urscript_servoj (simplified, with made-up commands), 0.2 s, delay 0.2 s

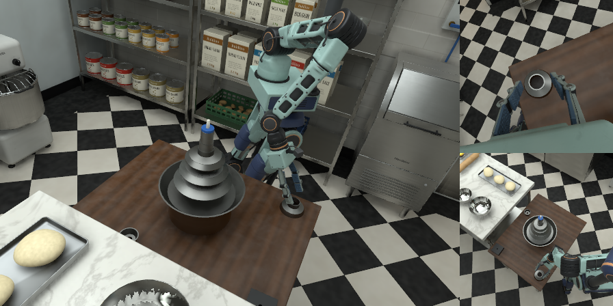R joints -104 61 -33 126 117 57 20, 40 445 78, -36 39 -85, 73 69 1, 71. Torso joints 418. Base. Camera 537 1191 866, -24 -76 -60, -97 21 12
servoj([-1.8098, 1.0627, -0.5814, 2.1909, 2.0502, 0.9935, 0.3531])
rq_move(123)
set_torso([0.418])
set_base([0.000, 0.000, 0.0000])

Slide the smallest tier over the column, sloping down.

servoj([-1.8132, 1.1375, -0.5525, 2.1455, 2.1140, 1.0001, 0.3340])
rq_move(138)
